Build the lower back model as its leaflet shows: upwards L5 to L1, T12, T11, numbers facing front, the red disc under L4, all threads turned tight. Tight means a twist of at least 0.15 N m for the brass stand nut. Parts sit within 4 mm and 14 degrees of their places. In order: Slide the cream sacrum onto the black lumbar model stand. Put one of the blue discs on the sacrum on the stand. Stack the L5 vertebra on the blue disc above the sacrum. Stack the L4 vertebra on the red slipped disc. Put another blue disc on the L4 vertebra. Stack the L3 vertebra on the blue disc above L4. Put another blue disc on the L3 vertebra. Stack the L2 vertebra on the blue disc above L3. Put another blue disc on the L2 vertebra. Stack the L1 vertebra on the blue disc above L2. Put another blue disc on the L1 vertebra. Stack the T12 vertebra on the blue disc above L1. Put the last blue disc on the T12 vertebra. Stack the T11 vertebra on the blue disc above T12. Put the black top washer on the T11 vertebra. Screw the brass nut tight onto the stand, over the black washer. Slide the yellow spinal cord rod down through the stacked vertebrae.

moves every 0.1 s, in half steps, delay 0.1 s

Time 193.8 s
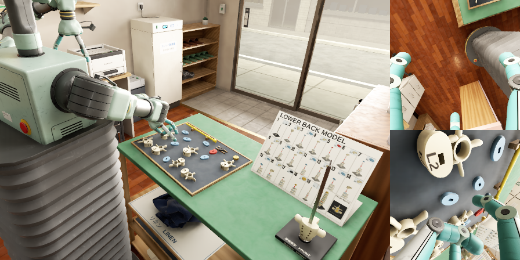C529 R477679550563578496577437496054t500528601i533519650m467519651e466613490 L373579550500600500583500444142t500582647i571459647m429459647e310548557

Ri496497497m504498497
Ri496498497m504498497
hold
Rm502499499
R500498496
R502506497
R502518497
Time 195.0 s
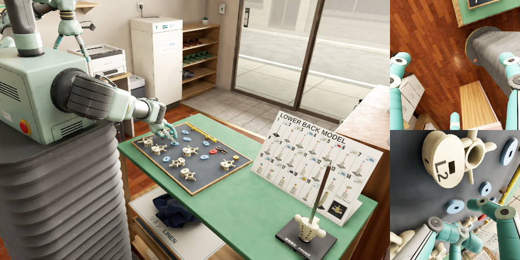C529 R477686550563578496577437496043t500528602i526515646m474515647e463615490 L373579550500600500583500444142t500582647i571459647m429459647e310548557

hold
hold
hold
hold
Ri494496502m507496502
hold
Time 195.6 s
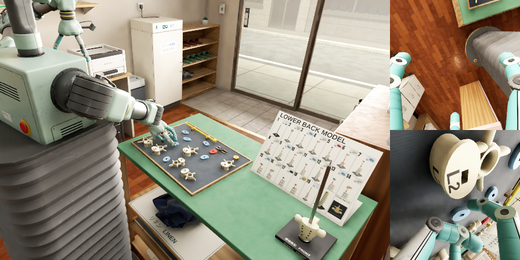C529 R477689550563578497577437497043t500528602i526515646m474515647e461617489 L373579550500600500583500444142t500582647i571459647m429459647e310548557

Ri493496501m507496501
Ri492495500m509494499
Ri492494500m509494499
Ri492494499m509493498
Ri490493497m510493497
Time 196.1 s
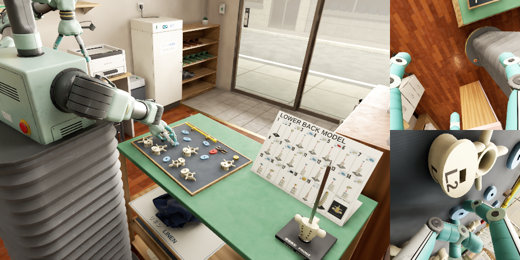C529 R477688550563577497577436496033t500528602i519511650m480511650e461616490 L373579550500600500583500444142t500582647i571459647m429459647e310548557

hold
Ri490494497
Rm510495497
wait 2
R499490494
R500472496e517486503
R510442495e538474503
R528414496500502500500e556460502
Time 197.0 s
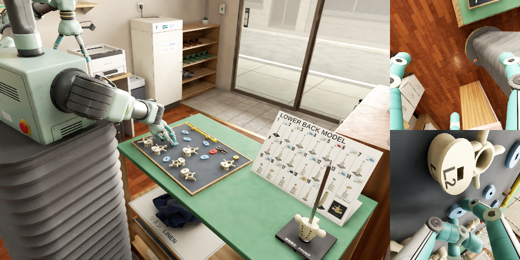C529 R477686550563577497577437496030t500528602i519507650m481507650e462616490 L373579550500600500583500444142t500582647i571459647m429459647e310549557

R563396494500506500500i490499497m510499497
R596388494500512500500
R629386493500516500500
R646386492500518500500i491500497
R654386487500518500500m510498497
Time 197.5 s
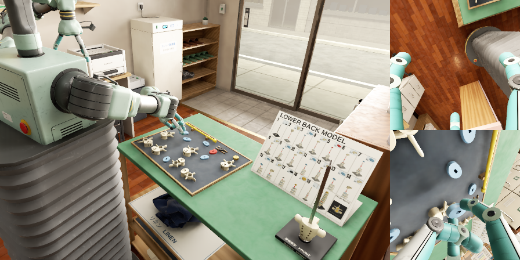C529 R492668550563578493577437492029t500528602i519506650m481507650e476607488 L373579550500600500583500444142t500582647i571459647m429459647e310549557

R656388479500518500500
R656390470500518500500
R656392458500518500500
R657394449500518500500e566430470
R655396443501518498500
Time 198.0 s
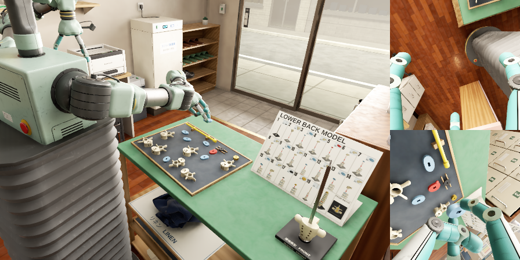C529 R522647546561578486576437483029t500528602i519507650m481507650e490595484 L373579550500600500583500444142t500582647i571459647m429459647e310549557

R652400434501518498500
R648402425501518498500
R643408410500518500500
R639410401500518500500
R636412391498518499500
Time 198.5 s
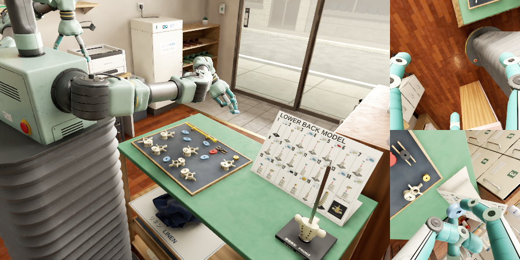C529 R551629533560577479573437474029t500528602i519507650m481507650e503583476 L373579550500600500583500444142t500582647i571459647m429459647e310549557

R632414386498516499500
R624418377499516497500
R616424367501518498500
R606428356501518498500e553460415
R599432348500518500500
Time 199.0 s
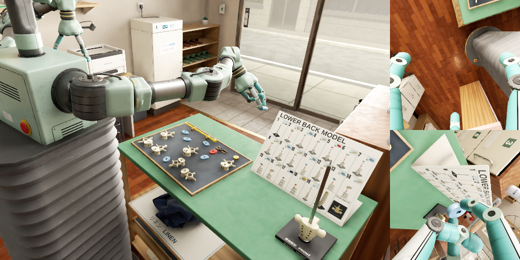C529 R575614511557577472569436466029t500528602i519507650m481507650e514575463 L373579550500600500583500444142t500582647i571459647m429459647e310549557

R593434343500518500500
R584438338500518500500
R573444333500518500500
R561450326500518500500
R551456320498520499500
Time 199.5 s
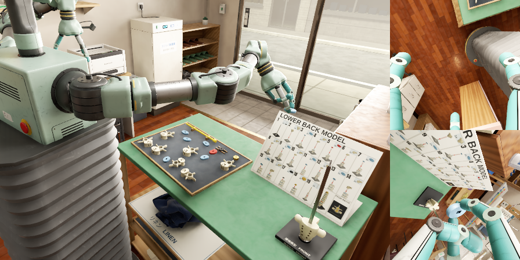C529 R592602481553577465565436458029t500528602i519507650m481507650e523569444 L373579549500600500583500444142t500582647i571459647m429459647e310549557

R543458317498520499500
R532464315498520499500
R524468314500520500500
R510476313500520500500
R500482311500518500500
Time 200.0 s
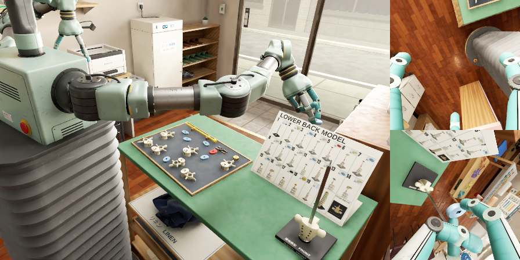C529 R600595446549577458559436451029t500528602i519507650m481507650e527567420 L373579549500600500583500444142t500582647i571459647m429459647e310549557

R490488315500518500500
R486496326500518500500
R488508361498514499500
R490524402498510499500
R493530446
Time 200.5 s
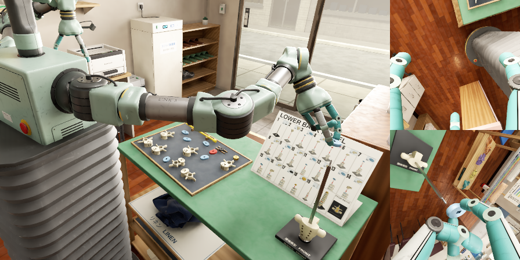C529 R599595413544577453553436444029t500528602i519507650m481507650e525568394 L373578549500600500583500444142t500582647i571459647m429459647e310549557

R494530475
R495520492
hold
hold
hold
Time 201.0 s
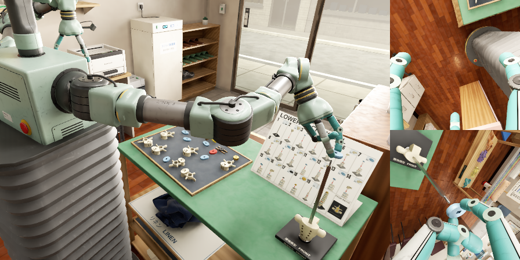C529 R599600409544576452552435444029t500528602i519507650m481507650e524570388 L374579549500600500583500444142t500582647i571459647m429459647e310549557

R497496498502500501500
hold
hold
hold
hold
hold
